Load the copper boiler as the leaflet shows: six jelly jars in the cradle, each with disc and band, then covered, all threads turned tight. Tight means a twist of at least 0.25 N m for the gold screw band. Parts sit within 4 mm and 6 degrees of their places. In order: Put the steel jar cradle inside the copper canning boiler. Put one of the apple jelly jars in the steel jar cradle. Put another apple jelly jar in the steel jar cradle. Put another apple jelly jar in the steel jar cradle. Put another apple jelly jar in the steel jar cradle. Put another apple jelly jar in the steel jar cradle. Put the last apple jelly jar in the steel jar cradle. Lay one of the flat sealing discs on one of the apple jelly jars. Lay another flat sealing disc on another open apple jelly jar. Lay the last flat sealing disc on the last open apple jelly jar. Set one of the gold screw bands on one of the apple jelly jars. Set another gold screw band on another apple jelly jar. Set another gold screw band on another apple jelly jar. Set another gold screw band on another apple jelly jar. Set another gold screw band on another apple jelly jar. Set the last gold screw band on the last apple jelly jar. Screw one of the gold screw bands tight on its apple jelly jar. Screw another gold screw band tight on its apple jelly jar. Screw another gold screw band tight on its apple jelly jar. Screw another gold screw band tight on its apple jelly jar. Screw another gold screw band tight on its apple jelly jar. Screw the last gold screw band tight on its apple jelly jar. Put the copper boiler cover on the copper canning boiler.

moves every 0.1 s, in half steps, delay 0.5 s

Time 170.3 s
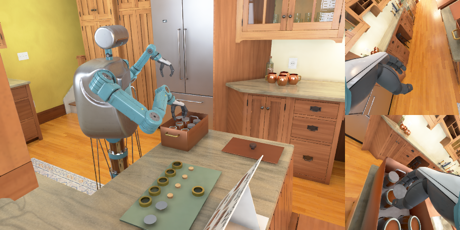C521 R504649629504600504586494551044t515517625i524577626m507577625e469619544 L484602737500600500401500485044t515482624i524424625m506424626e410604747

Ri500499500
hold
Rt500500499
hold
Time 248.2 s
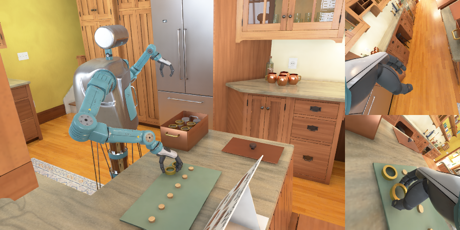C521 R491672523500600499598500519048t515515625i524578626m507579625e408596487 L484602737500600500401500485044t515482624i524424625m506424626e410604747

R532448589500492500500
R532450591500490500500
R534454591502490500500
R534458593502492500500
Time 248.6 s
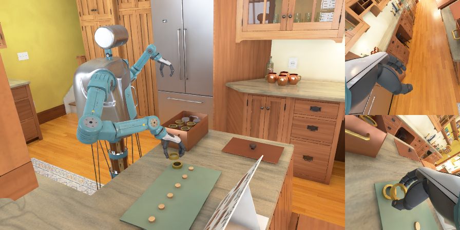C521 R496660539500600500597500524048t515515625i524578626m507579625e414603490 L484602737500600500401500485044t515482624i524424625m506424626e410604747

R534464595500492500500
R536470599500492500500
R536478599500492498500
R536484601500490498500
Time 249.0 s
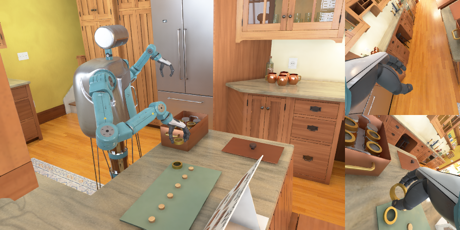C521 R503649557500600499596500529048t515515625i524578626m507579625e429615500 L484602737500600500401500485044t515482624i524424625m506424626e410604747

R536492601502490500500
R536496601502492500500
R536504601500492498500
R536510601500490498500
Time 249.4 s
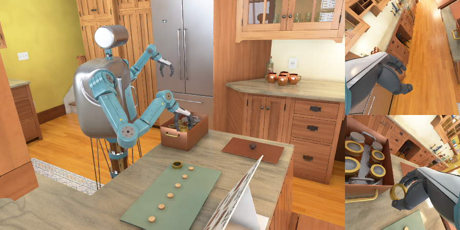C521 R511641577500600500594501535048t515515625i524578626m507579625e448622515 L484602737500600500401500485044t515482624i524424625m506424626e410604747

R536514601502490500500
R536516599502492500500
R536516595502492498500
R532516589502492498500
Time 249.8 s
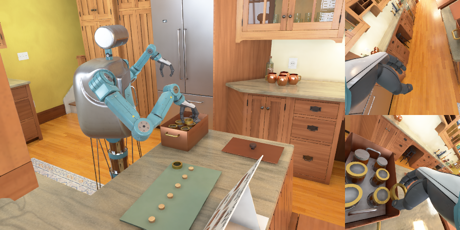C521 R519639598499600500591500541048t515515625i524578626m507579625e461622533 L484602737500600500401500485044t515482624i524424625m506424626e410604747

R525514570502494498500
R519510550502496498500
R512506524
R504504508
